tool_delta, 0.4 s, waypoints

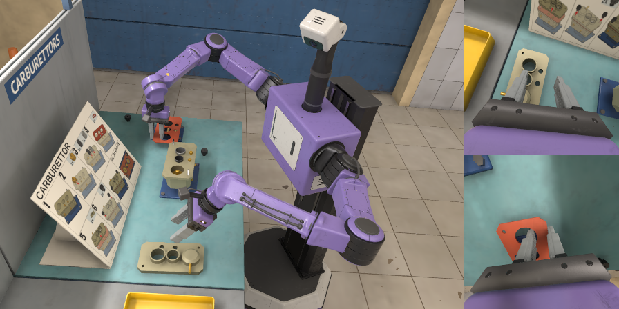R -214 894 1172, 0 100 0, -100 0 1, 26. L -82 834 675, -63 77 -6, -10 -1 100, 54. Base. Camera 929, 5 64 77, 100 -8 0

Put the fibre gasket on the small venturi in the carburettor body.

R500500500500500500490 L487466507510500488500 B500500500
